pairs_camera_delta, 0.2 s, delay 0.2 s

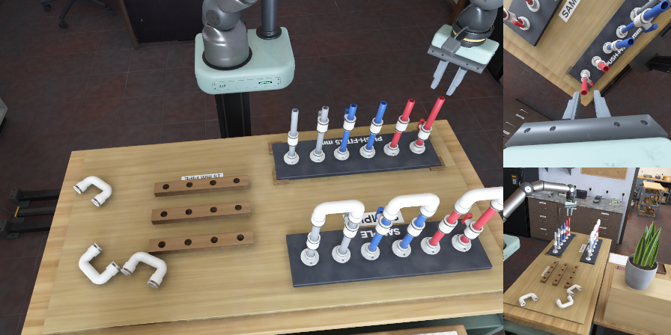R 427 -183 821, 3 60 80, -77 -50 41, 25. Base. Camera 803, -4 -60 -80

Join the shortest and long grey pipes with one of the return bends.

position x=-1 y=+0 z=-1 | base forward=+0 left=-75 turn_left=+0.0
